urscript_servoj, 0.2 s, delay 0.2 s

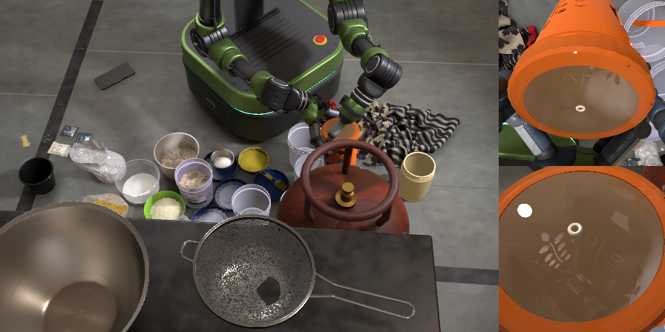R joints 4 -17 119 54 -68 47, 524 -151 298, 84 10 -54, 15 -99 6, 93, tips 0 -55 145, 12 56 146, -12 55 147. L joints -30 32 81 40 -91 142, 526 -149 344, -23 -9 -97, 15 -99 5, 102, tips 0 59 145, 12 -60 147, -12 -60 147. Torso joints 16. Camera 1228 -1002 1708, -47 35 -81, 64 77 -4
servoj([0.0778, -0.2980, 2.0832, 0.9411, -1.1826, 0.8267]) # right
rq_move(66) # right
set_thumb([0.000, -0.055, 0.145]) # right
set_index([0.012, 0.056, 0.146]) # right
set_middle([-0.012, 0.055, 0.147]) # right
servoj([-0.5227, 0.5572, 1.4117, 0.7039, -1.5851, 2.4792]) # left
rq_move(48) # left
set_thumb([0.000, 0.059, 0.145]) # left
set_index([0.012, -0.060, 0.147]) # left
set_middle([-0.012, -0.060, 0.147]) # left
set_torso([0.016])

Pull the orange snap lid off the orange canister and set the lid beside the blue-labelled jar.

servoj([0.0813, -0.2986, 2.0808, 0.9464, -1.1832, 0.8256]) # right
rq_move(96) # right
set_thumb([0.000, -0.026, 0.144]) # right
set_index([0.012, 0.031, 0.146]) # right
set_middle([-0.012, 0.033, 0.147]) # right
servoj([-0.5232, 0.5682, 1.4685, 0.7066, -1.6357, 2.5238]) # left
rq_move(78) # left
set_thumb([0.000, 0.031, 0.145]) # left
set_index([0.012, -0.036, 0.148]) # left
set_middle([-0.012, -0.036, 0.148]) # left
